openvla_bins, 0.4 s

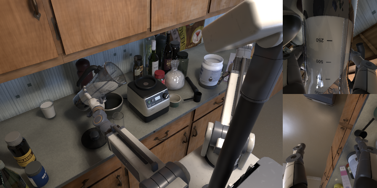R 522 -48 1182, 2 78 62, -80 -36 48, 126, tips 0 -75 146, 12 74 147, -12 74 147. L -270 -9 1153, -34 -60 72, -65 -41 -64, 101, tips 0 55 147, 12 -62 146, -12 -63 146. Camera 944, -2 -78 -62

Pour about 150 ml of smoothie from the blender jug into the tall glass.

128 128 128 128 128 128 255 128 128 128 128 128 128 128 128 128 93 179 111 130 127 146 173 128 128 128 128 128 128 128 128 128
